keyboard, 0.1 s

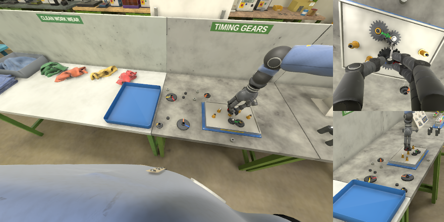R 465 606 453, 0 100 0, -100 0 -2, 15, tips 0 -19 175, 15 18 177, -15 19 177. Base. Camera 707, 0 81 58, 100 1 0

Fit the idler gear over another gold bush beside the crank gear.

> f5 x15
